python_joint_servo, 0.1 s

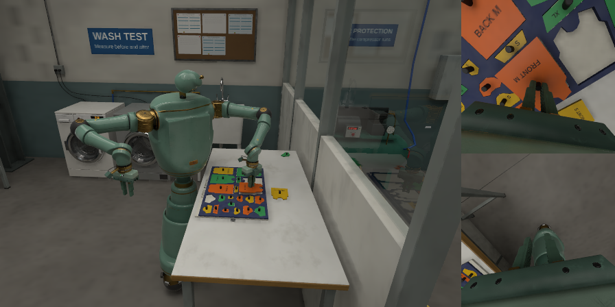R joints 74 99 -82 126 112 -92 -68, 300 -446 124, 0 0 -100, -83 -56 0, 26. L joints 98 34 -120 96 110 -73 79, 474 186 41, 0 0 -100, 5 100 0, 11. Torso joints 365. Base. Camera 1530 -766 827, -73 56 -39, 60 80 1
right.servo_j([1.284, 1.724, -1.424, 2.207, 1.958, -1.610, -1.193])
right.gripper.move(0.026)
left.servo_j([1.716, 0.594, -2.087, 1.678, 1.913, -1.274, 1.383])
left.gripper.move(0.011)
torso.move(0.365)
base.move(0.000, 0.000, 0.000)

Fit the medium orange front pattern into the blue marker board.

right.servo_j([1.284, 1.724, -1.424, 2.207, 1.957, -1.610, -1.194])
left.servo_j([1.707, 0.595, -2.087, 1.676, 1.903, -1.267, 1.379])
left.gripper.move(0.000)
